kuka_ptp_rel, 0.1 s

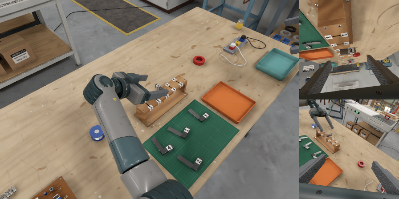R joints 18 53 6 129 -105 69 -12, 589 -313 297, 70 55 -47, 68 -72 16, 128. L joints 53 16 -19 56 -99 85 111, 792 109 129, 14 -84 -53, 99 16 0, 98. Torso joints 774. Camera 371 430 675, 52 -37 -77, -57 -82 1

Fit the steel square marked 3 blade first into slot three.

R: PTP_REL {A1 0.05, A2 0.01, A3 -0.02, A4 -0.01, A5 0.01, A6 0.02, A7 0.02}
L: PTP_REL {A1 0.56, A2 0.49, A3 0.52, A4 0.79, A5 0.15, A6 1.08, A7 1.00}
L: GRIP(112.8)
